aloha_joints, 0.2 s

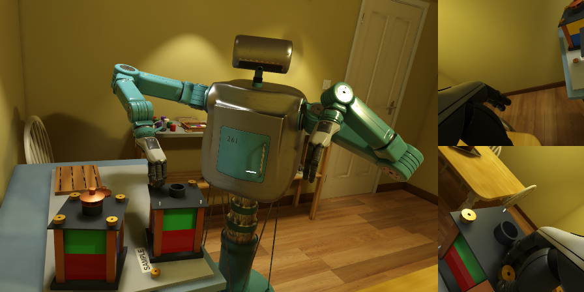R joints 115 49 -115 109 99 -39 -5, 493 -145 979, 0 -1 -100, 50 87 0, 18, tips 14 31 124, 24 64 125, 7 63 125. L joints 61 65 -17 143 75 -109 58, 379 285 1100, 0 0 -100, -100 0 0, 96, tips 15 12 123, 21 -106 124, 4 -106 125. Torso joints 290. Base. Camera 1226 361 1384, -88 -37 -29, -42 90 11
[1.062, 1.138, -0.298, 2.500, 1.317, -1.902, 1.011, 1.00, 0.015, 0.012, 0.123, 0.021, -0.106, 0.124, 0.004, -0.106, 0.125, 2.005, 0.858, -1.999, 1.903, 1.736, -0.679, -0.086, 0.18, 0.014, 0.031, 0.124, 0.024, 0.064, 0.125, 0.007, 0.063, 0.125, 0.290, 0.000, 0.000, 0.000]

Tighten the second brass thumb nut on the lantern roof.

[1.070, 1.135, -0.300, 2.499, 1.320, -1.908, 1.012, 1.00, 0.015, 0.012, 0.123, 0.021, -0.106, 0.124, 0.004, -0.106, 0.125, 2.030, 0.861, -2.009, 2.018, 1.359, -0.727, 0.533, 0.03, 0.017, 0.041, 0.122, 0.023, 0.060, 0.124, 0.006, 0.059, 0.123, 0.289, 0.000, 0.000, 0.000]
